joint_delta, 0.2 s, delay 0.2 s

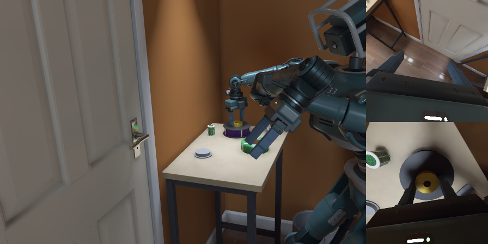R joints 54 90 -66 79 -88 79 44, 356 -611 65, -1 0 -100, -81 -59 0, 57. L joints 105 -19 66 117 -73 -109 84, 417 440 371, 66 8 -74, -4 -99 -14, 110. Torso joints 364. Base. Camera 530 1272 719, 5 -95 -32, -100 -3 -6

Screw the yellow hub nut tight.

R485498514492513495978490 L500499500500500500501500 B500500500
